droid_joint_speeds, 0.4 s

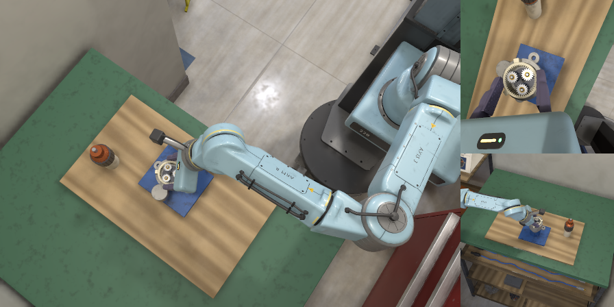R joints -10 79 -93 95 -62 -67 -14, 586 -396 129, 34 -55 -76, -86 -51 -1, 57. Torso joints 516. Base. Camera 660 -175 975, -19 -14 -97, -59 81 0

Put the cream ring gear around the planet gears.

[0.00, 0.00, 0.00, 0.01, 0.01, 0.01, -0.02, 0.00, 0.000, 0.000, 0.000, 0.000]
